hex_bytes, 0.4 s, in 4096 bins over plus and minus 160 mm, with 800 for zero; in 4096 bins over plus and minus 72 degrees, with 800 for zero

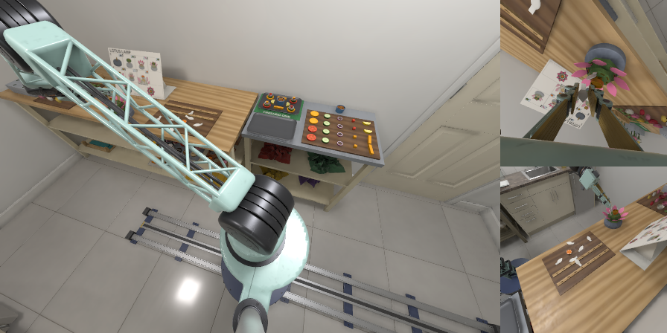R -859 560 927, -2 63 78, -94 26 -23, 25. Base. Camera 745, 0 81 58, 100 0 0

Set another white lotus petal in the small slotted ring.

9459ED8CA7DF7E597DFF5800800800
